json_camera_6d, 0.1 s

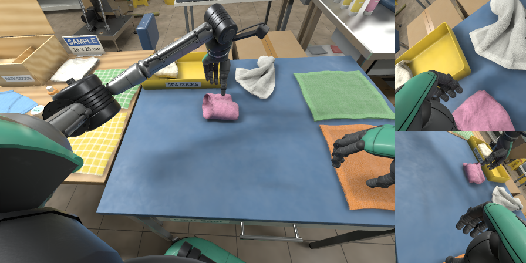R 324 81 366, 8 61 79, -66 -56 50, 47, tips 15 16 125, 21 78 125, 4 78 126, -12 78 122, -28 80 109. L 80 -152 596, 10 77 63, 4 63 -78, 69, tips 15 -5 125, 21 -88 125, 4 -89 125, -13 -89 121, -27 -89 109. Base. Head 29 45. Camera 1271, -7 -60 -79
{"right": {"position": [0.324, 0.081, 0.366], "rotation": [-0.746, 0.560, -0.362, -0.662, -0.560, 0.497], "gripper": 0.047, "thumb": [0.015, 0.016, 0.125], "index": [0.021, 0.078, 0.125], "middle": [0.004, 0.078, 0.126], "ring": [-0.012, 0.078, 0.122], "little": [-0.028, 0.080, 0.109]}, "left": {"position": [0.080, -0.152, 0.596], "rotation": [0.995, -0.100, -0.028, 0.041, 0.627, -0.778], "gripper": 0.069, "thumb": [0.015, -0.005, 0.125], "index": [0.021, -0.088, 0.125], "middle": [0.004, -0.089, 0.125], "ring": [-0.013, -0.089, 0.121], "little": [-0.027, -0.089, 0.109]}, "base": [0.000, 0.000, 0.000], "head": [0.498, 0.781]}

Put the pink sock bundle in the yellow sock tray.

{"right": {"position": [0.324, 0.081, 0.366], "rotation": [-0.746, 0.560, -0.362, -0.662, -0.560, 0.498], "gripper": 0.048, "thumb": [0.015, 0.016, 0.125], "index": [0.021, 0.078, 0.125], "middle": [0.004, 0.078, 0.125], "ring": [-0.012, 0.078, 0.121], "little": [-0.028, 0.080, 0.109]}, "left": {"position": [0.079, -0.157, 0.590], "rotation": [0.994, -0.106, -0.016, 0.059, 0.668, -0.742], "gripper": 0.068, "thumb": [0.015, -0.005, 0.125], "index": [0.021, -0.089, 0.126], "middle": [0.004, -0.088, 0.125], "ring": [-0.013, -0.089, 0.121], "little": [-0.027, -0.091, 0.108]}, "base": [0.000, 0.000, 0.000], "head": [0.497, 0.781]}
